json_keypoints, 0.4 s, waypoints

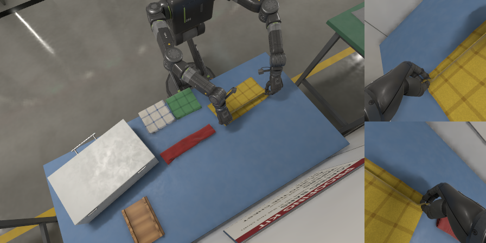R 683 -145 885, -23 2 -97, 97 11 -23, 0, tips 16 46 122, 23 56 125, 5 52 123, -10 43 56, -22 42 51. L 658 183 884, -23 -3 -97, -97 10 23, 0, tips 19 -49 121, 26 -58 126, 5 -45 121, -11 -43 56, -22 -42 51. Base. Camera 1022 -525 2019, -36 13 -92, 47 88 -6
{"right": {"points": [710.7, -148.3, 1002.1, 673.5, -146.5, 887.6, 692.9, -144.4, 883.1], "thumb": [15.8, 46.5, 121.5], "index": [23.2, 55.8, 124.8], "middle": [4.6, 52.3, 123.3], "ring": [-10.0, 43.0, 55.9], "little": [-21.7, 41.6, 50.9]}, "left": {"points": [685.9, 186.7, 1000.9, 648.5, 183.9, 886.5, 667.9, 181.9, 882.0], "thumb": [19.1, -49.2, 120.8], "index": [25.8, -58.1, 126.3], "middle": [4.5, -44.8, 121.3], "ring": [-10.5, -42.8, 55.7], "little": [-21.7, -41.7, 50.9]}, "base": [0.0, 0.0, 0.000]}

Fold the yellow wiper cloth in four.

{"right": {"points": [717.4, -146.7, 990.5, 680.4, -145.1, 875.9, 699.7, -142.9, 871.4], "thumb": [18.2, 64.3, 112.4], "index": [20.8, 43.8, 119.9], "middle": [4.9, 43.7, 118.7], "ring": [-10.3, 42.6, 56.1], "little": [-21.3, 41.4, 51.1]}, "left": {"points": [690.8, 188.8, 989.5, 653.6, 186.1, 875.0, 673.0, 184.1, 870.5], "thumb": [18.4, -65.4, 111.9], "index": [21.0, -41.3, 119.9], "middle": [5.1, -40.8, 118.8], "ring": [-10.8, -43.1, 55.3], "little": [-21.2, -41.7, 51.0]}, "base": [-0.2, 0.2, 0.000]}
